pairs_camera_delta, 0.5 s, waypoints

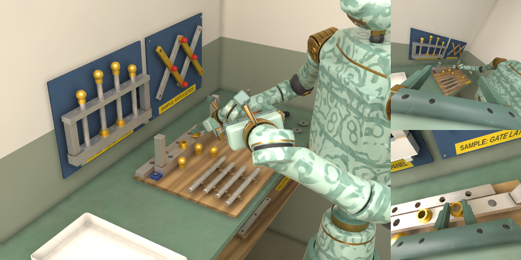R 5 -1 1966, -66 33 67, 54 -42 73, 27. L 98 -31 1054, -20 -31 93, 95 -29 11, 110. Base. Camera 1057, 0 -87 -49

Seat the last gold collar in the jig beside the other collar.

R: position x=-2 y=+4 z=+3 rotation rx=+0.0 ry=-0.4 rz=-0.2 grip=-27 | L: position x=+0 y=+0 z=+0 | base forward=+0 left=+0 turn_left=+0.0
